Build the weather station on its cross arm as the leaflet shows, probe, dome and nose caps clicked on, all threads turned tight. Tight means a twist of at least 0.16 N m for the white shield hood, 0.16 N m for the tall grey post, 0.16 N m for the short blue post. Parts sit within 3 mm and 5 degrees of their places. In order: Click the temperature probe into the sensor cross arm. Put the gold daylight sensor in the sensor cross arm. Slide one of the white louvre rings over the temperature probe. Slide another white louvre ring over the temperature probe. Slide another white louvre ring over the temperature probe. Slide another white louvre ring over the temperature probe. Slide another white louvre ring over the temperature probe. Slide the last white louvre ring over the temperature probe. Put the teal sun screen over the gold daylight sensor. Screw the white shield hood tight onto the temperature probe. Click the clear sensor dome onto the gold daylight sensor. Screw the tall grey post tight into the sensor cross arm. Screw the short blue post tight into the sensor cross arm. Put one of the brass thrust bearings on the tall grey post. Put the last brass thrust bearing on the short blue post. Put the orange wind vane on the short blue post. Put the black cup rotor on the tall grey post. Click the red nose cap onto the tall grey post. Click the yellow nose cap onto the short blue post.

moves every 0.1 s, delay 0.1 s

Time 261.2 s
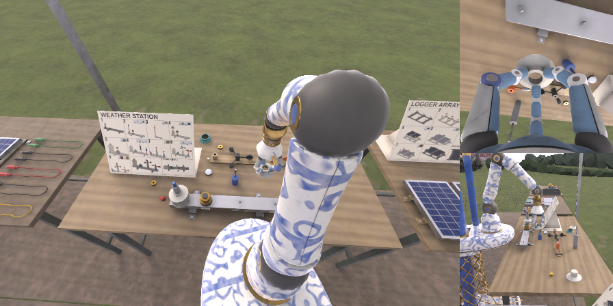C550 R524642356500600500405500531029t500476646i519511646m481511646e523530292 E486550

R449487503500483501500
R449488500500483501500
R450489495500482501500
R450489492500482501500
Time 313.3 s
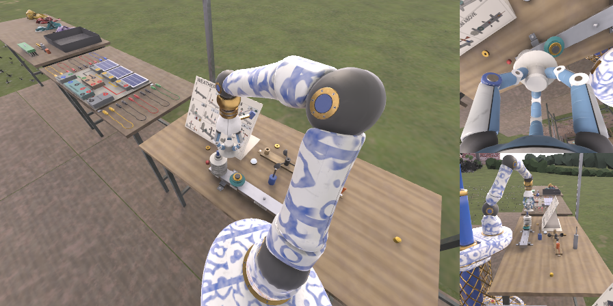C550 R488627370501600500497500400031t500477646i521512646m480511646e533538311 E486550

R484506504500496501500
R494503502t500518492i478488488m523485487
Rt500515494i483490492m518488491
hold
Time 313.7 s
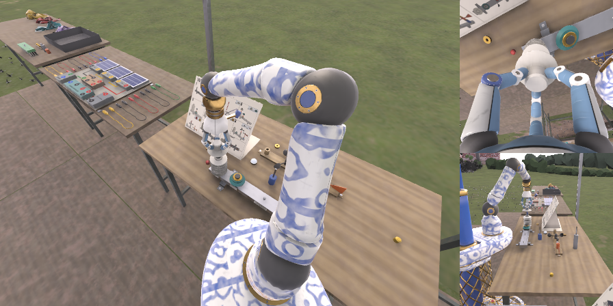C550 R482629372500600500502500400031t500477646i520512646m480511646e532540315 E486550

Ri483490491
hold
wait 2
R501506501
R501512501
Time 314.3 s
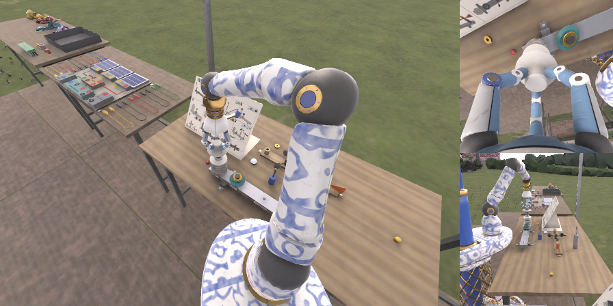C550 R482630372500600500502500400031t500476646i521512646m480511646e532540315 E486550

R501516501
R501517500
R501514500
R500510500
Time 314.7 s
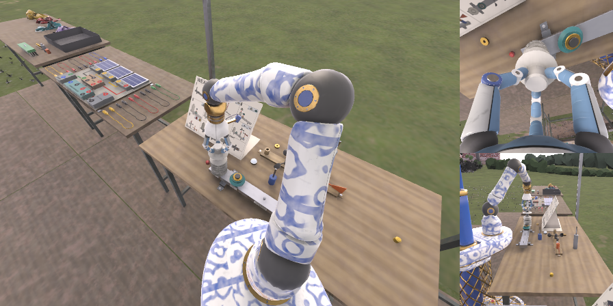C550 R483637373500600500502500400031t500476646i521512646m480511646e533542318 E486550

R500507499
R501506499
hold
Rt500518492i482488490m522487488
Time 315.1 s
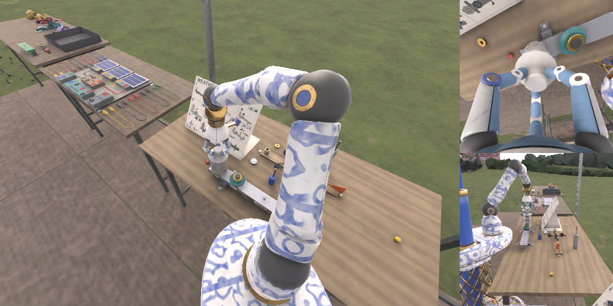C550 R483640372499600500502500400031t500476646i520512645m479511647e533543319 E486550

R502501500t500520491i479487489m525486486
Rt500522489i477485486m527485483
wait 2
R502501500500511499500t500521490
R502501500500524499500
R502501500500537499500
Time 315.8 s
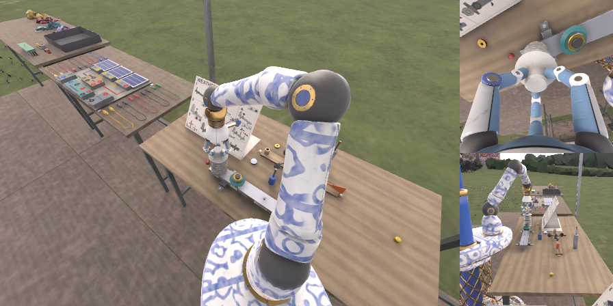C550 R482640373500600500491500400031t500477646i520512645m480511646e531542318 E486550

R502501500499548500500
R502501500499553500500
R502501500499553499500
R502501500499553499500
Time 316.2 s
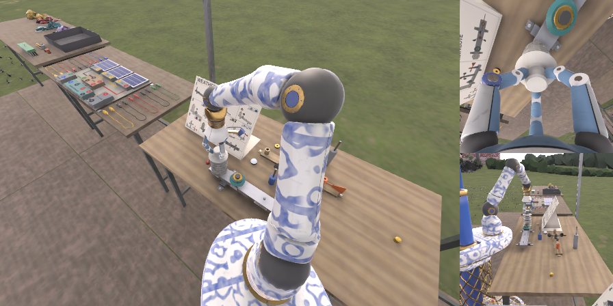C550 R482640373500600500429500430030t500477646i520512645m480511646e526540315 E486550

R502501500499554499500
R503501499500554500500
R502501499500554500500e493498496
R502501499499554499500m525483484
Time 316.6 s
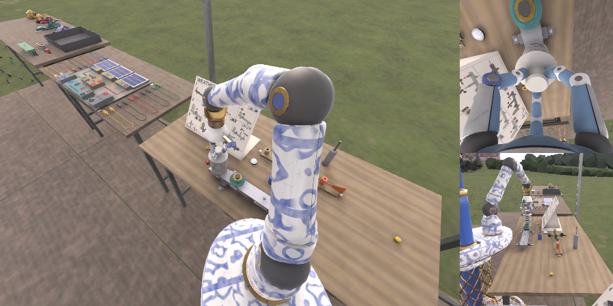C550 R483640373500600501400500502030t500477646i521512645m480512646e522539313 E486550

R502501500499554499500
R502501500499553500500
R502501500500553500500
R502501500500554499500
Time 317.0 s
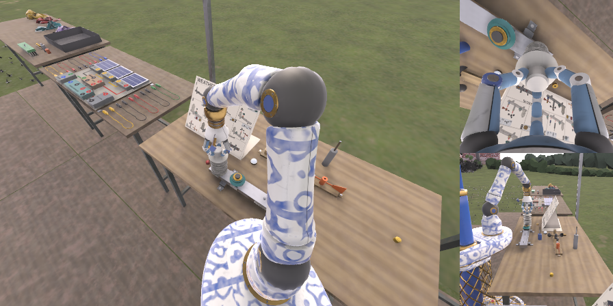C550 R483640373500600500431500573031t500478646i521512646m481512646e518538311 E486550

R502501500500554499500
R502501500500554500500
R501501500500553500500i474487486m523482485
R501502500500553500500
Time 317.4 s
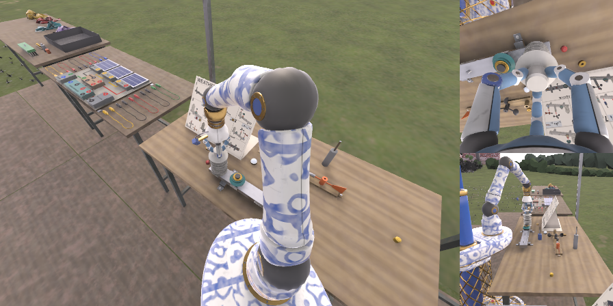C550 R483640373500600500504500600030t500477646i522511646m482512646e514538310 E486550

R502502500500554500500
R502501500499554500500
R502501501499554499500
R502502501500554499500
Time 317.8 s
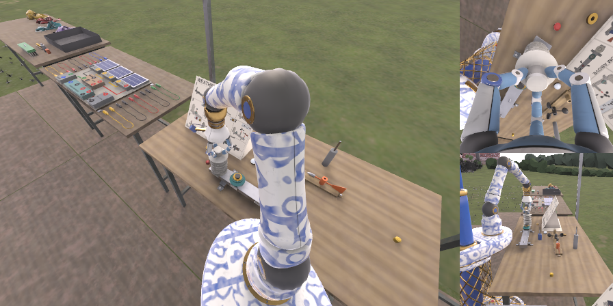C550 R482640372499600500575501567031t500476646i522511645m481511646e510537308 E486550

R502502501500553499500
R502501501500553499500e495500499
R502502501500554499500
R502502501500554500500
